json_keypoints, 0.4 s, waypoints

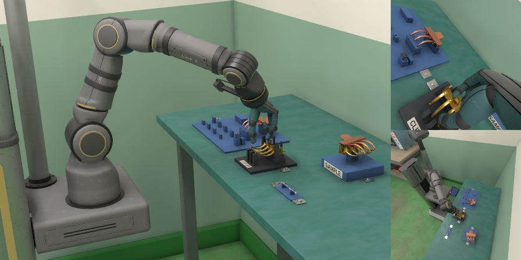R 449 -168 867, -12 8 -99, 95 31 -9, 21, tips 13 15 105, 12 61 105, 6 36 63. Base. Camera -162 -1524 1399, 29 90 -32, 94 -33 -5
{"arm": {"points": [463.3, -177.6, 986.0, 429.8, -174.2, 869.0, 468.7, -161.4, 865.5], "thumb": [12.7, 14.8, 104.6], "index": [12.3, 60.6, 104.8], "middle": [5.5, 36.4, 62.7]}, "base": [0.0, 0.0, 0.000]}

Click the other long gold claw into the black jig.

{"arm": {"points": [448.0, -204.1, 981.8, 437.8, -208.7, 861.1, 468.8, -194.8, 862.8], "thumb": [12.3, 17.2, 103.8], "index": [12.6, 60.6, 105.1], "middle": [5.3, 36.4, 62.7]}, "base": [0.1, 0.3, 0.000]}
